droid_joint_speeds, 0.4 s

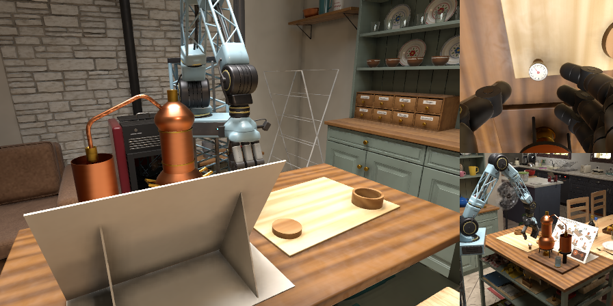R joints -19 26 10 121 -8 34 6, 539 253 131, 0 0 -100, 88 48 0, 58, tips 0 -44 176, 30 37 178, 0 37 178, -30 37 178. Torso joints 579. Camera 1348 331 436, -95 -13 -28, -12 99 -3

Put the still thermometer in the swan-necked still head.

[-0.04, 0.11, -0.04, 0.02, -0.03, -0.14, 0.05, 0.66, 0.000, 0.011, 0.000, 0.000, -0.002, 0.000, 0.000, -0.005, -0.001, 0.000, -0.003, 0.000, 0.000]
